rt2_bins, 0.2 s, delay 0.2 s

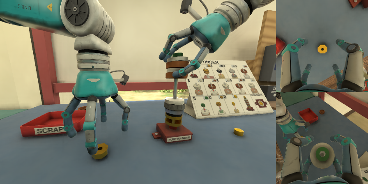R 453 -41 209, 27 72 -64, 52 -67 -53, 67, tips 0 -37 123, 37 0 123, 0 44 124, -43 0 124. L 353 125 61, 0 0 -100, 32 -95 0, 95, tips 0 54 123, 54 0 123, 0 -54 123, -54 0 123. Base. Head 8 10. Camera 171 13 178, 98 14 -17, 14 -99 0

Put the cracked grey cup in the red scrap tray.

0 128 128 141 128 128 128 150 128 128 128 128 128 128 128 126 127 130 128 127 130 125 132 117 121 119 62 128 128 128 128 128 128 128 128 128 128 128 128 128 128 128 128 128
